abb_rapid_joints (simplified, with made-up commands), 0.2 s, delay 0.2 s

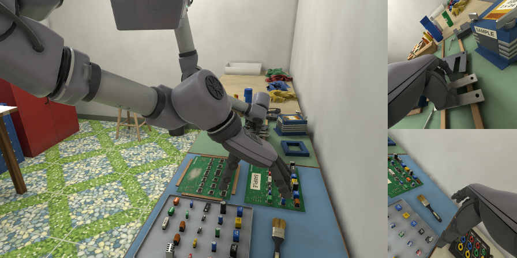R joints -66 53 136 -17 -39 66, 220 -350 1000, 0 0 -100, 100 0 0, 96, tips 15 -12 123, 26 105 124, 5 106 125, -16 106 122, -40 102 103. L joints 5 -1 61 -42 -70 106, 404 372 790, 1 3 -100, -2 -100 -3, 6, tips 16 -30 108, 22 -59 110, 5 -43 74, -11 -40 66, -27 -38 59. Torso joints 618. Base. Camera 109 -785 1316, -1 92 -40, 100 1 -2
T_ROB_R: MoveAbsJ [-66.2,53.2,135.6,-17.0,-39.2,65.9], v10, fine, tool0;
T_ROB_R: g_MoveTo 96.0;
T_ROB_R: Set_thumb [15.0,-12.1,123.1];
T_ROB_R: Set_index [25.9,105.4,124.4];
T_ROB_R: Set_middle [5.0,106.3,125.3];
T_ROB_R: Set_ring [-16.1,106.2,121.7];
T_ROB_R: Set_little [-39.7,102.0,103.2];
T_ROB_L: MoveAbsJ [4.7,-0.8,60.8,-42.4,-70.2,105.8], v10, fine, tool0;
T_ROB_L: g_MoveTo 6.2;
T_ROB_L: Set_thumb [15.8,-29.7,107.8];
T_ROB_L: Set_index [21.9,-58.6,110.2];
T_ROB_L: Set_middle [5.0,-43.3,74.2];
T_ROB_L: Set_ring [-11.3,-40.1,66.1];
T_ROB_L: Set_little [-27.1,-38.1,59.3];
Set_torso [618.1];
Set_base [0.0,0.0,0.0];

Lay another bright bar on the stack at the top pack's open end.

T_ROB_R: MoveAbsJ [-66.1,53.1,135.7,-16.9,-39.3,65.7], v10, fine, tool0;
T_ROB_R: Set_thumb [15.0,-12.0,123.1];
T_ROB_L: MoveAbsJ [2.9,-1.0,65.3,-42.5,-72.3,104.1], v100, fine, tool0;
T_ROB_L: g_MoveTo 0.0;
T_ROB_L: Set_thumb [16.3,-38.8,105.1];
T_ROB_L: Set_index [20.9,-50.5,105.2];
T_ROB_L: Set_middle [5.0,-43.4,69.5];
T_ROB_L: Set_ring [-11.3,-40.1,61.4];
T_ROB_L: Set_little [-27.1,-38.1,56.3];
Set_base [0.0,0.2,0.0];
